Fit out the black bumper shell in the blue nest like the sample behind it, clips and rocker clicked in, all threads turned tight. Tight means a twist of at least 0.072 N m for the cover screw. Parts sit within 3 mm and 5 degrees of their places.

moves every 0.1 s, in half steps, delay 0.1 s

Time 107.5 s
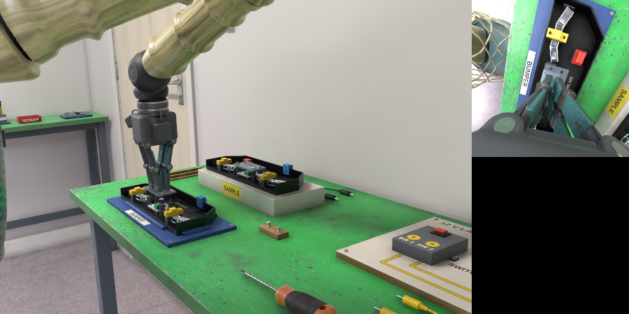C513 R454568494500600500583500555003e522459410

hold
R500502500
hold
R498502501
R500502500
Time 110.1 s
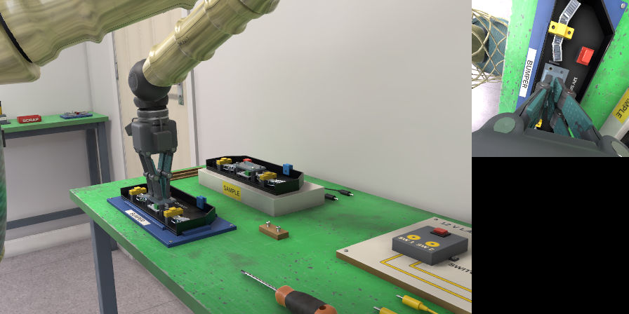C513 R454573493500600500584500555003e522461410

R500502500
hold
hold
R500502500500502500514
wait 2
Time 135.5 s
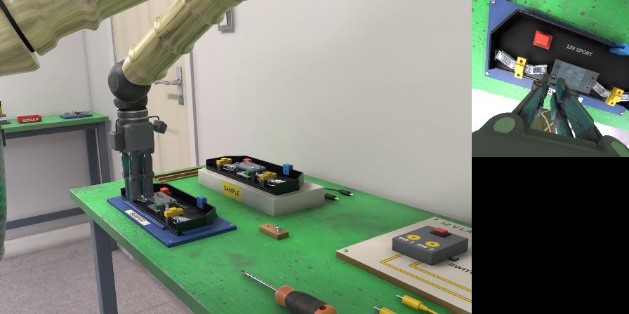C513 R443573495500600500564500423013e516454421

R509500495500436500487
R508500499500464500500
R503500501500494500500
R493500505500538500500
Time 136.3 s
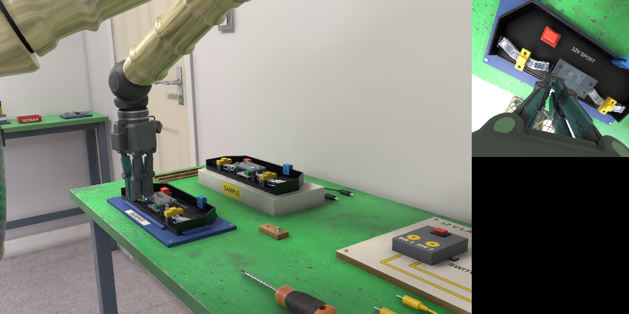C513 R443572495500600500565500424008e516454421

R496498519500600500500e484482519
R501498519500598500500e485482517
R503498518500596500500
R505500513500584500500
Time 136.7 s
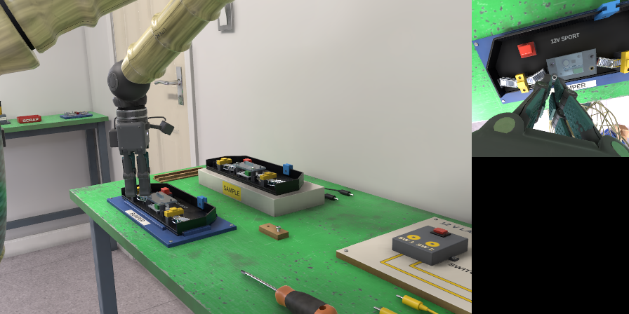C513 R441572499499600500498500400008e512451426

R505500509499566498510
R504498505499538498505
R503500501
hold
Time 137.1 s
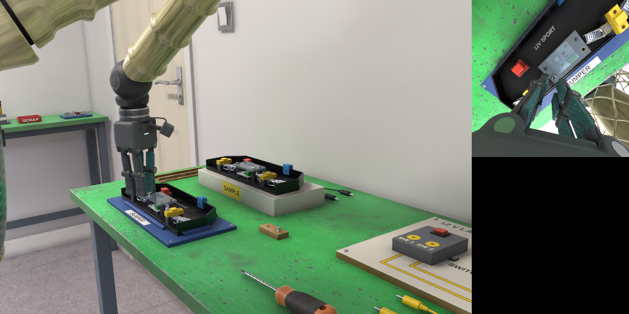C513 R442572501500600500452500412016e510447428

hold
hold
hold
R497500493500460500500
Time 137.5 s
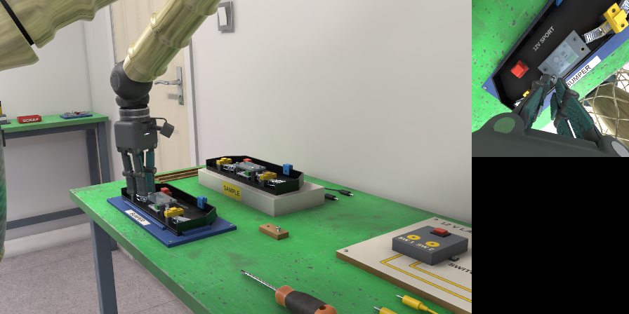C513 R442572501500600500452500412013e510447428

R495500487500420500500
R497500482502404499500
R500500483502402499500e520522479
R502500482500402500500e520524479
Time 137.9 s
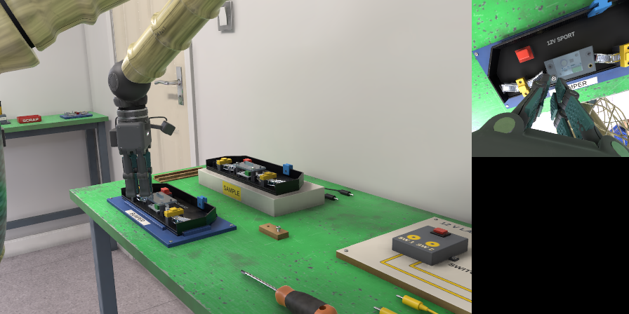C513 R442572498500600500506500400013e512450426

R507502484499402498500e518520480
R509502486499402498500
R509500486500406500500
R509500490500418500500
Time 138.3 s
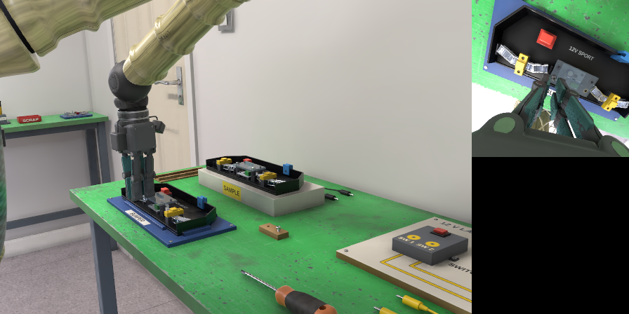C513 R443573495500600500571500429013e516454421

R508500493500436500487
R506500500500464500500
R503500501500494500500
R493500505500538500500
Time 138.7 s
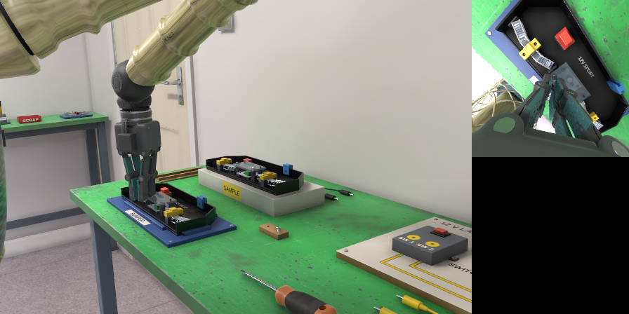C513 R445572494500600500592500461008e518456418

R488500509500578500500e490492519
R488500513500596500500e487490522
R491500514500598500500
R494500517500598500500
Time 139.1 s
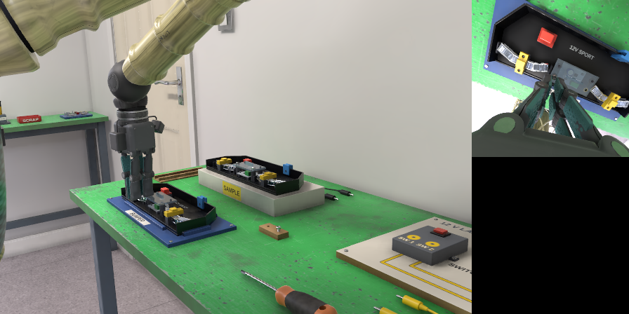C513 R442573496500600500558500418008e516454421

R496500519500598500500
R501500519500600500500
R505500518500596500500
R506500515500582500500e490488508
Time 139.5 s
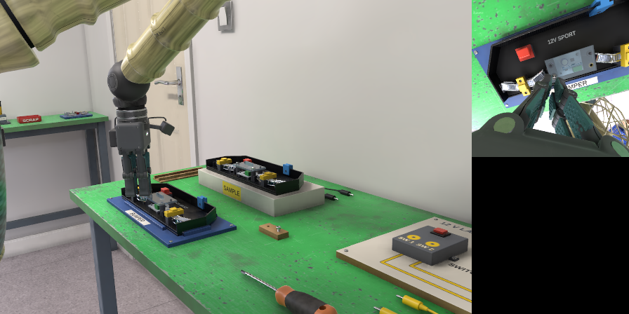C513 R442572500500600500489500401008e512450426

R506500510500566500510e493490505
R506500504502538499505e496492501
R502500499502506499500
R497500493500462500500
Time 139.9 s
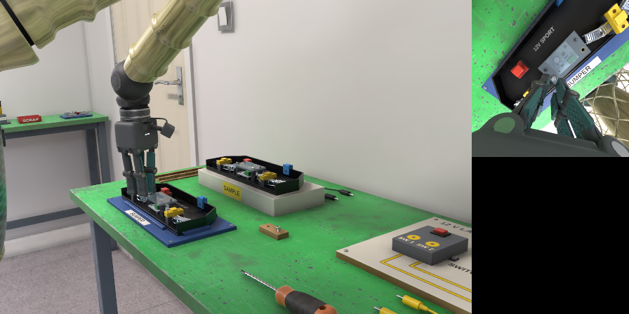C513 R443573501500600500452500412013e510448428

R495500487500424500500
R496500484500406500500
R498500484499402498500
R502500482499402498500e518520480
